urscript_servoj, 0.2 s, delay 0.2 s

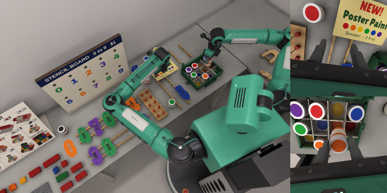R joints 93 51 -90 114 -88 92 -141, 528 -231 140, 0 0 -100, 40 -92 1, 41. L joints 82 28 -82 99 77 -94 84, 599 82 108, 11 2 -99, 25 -97 1, 55. Torso joints 568. Base. Camera -45 404 1221, 43 -13 -89, -42 -90 -7
servoj([1.6159, 0.8962, -1.5645, 1.9914, -1.5366, 1.5983, -2.4550]) # right
rq_move(161) # right
servoj([1.4394, 0.4885, -1.4291, 1.7359, 1.3505, -1.6426, 1.4735]) # left
rq_move(129) # left
set_torso([0.568])
set_base([0.000, 0.000, 0.0000])

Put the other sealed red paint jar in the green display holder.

servoj([1.6129, 0.8875, -1.5624, 2.0006, -1.5423, 1.5919, -2.4566]) # right
rq_move(175) # right
servoj([1.4613, 0.6410, -1.4657, 1.7821, 1.2386, -1.5600, 1.3082]) # left
set_base([0.000, 0.000, 0.0001])
